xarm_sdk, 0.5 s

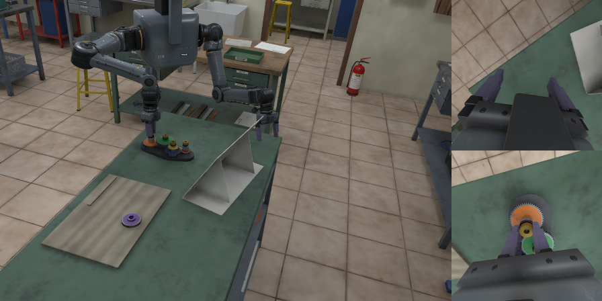R 387 -235 91, 0 0 -100, -68 73 0, 26. L 608 311 76, 34 0 -94, 0 -100 0, 94. Base. Camera 1925 -735 1031, -72 44 -54, 47 88 8
right.set_servo_cartesian([387.1, -235.2, 91.2, 180.0, 0.2, -137.0])
right.set_gripper_position(239)
left.set_servo_cartesian([608.0, 310.8, 75.8, -179.9, -19.9, 0.1])
left.set_gripper_position(850)
base.move(0.0, 0.0, 0.0)

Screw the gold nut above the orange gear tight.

right.set_servo_cartesian([387.9, -236.3, 91.2, 180.0, 0.2, -134.9])
right.set_gripper_position(330)
left.set_servo_cartesian([608.4, 310.5, 76.1, -179.9, -19.9, 0.1])
base.move(0.1, -0.2, 0.0)
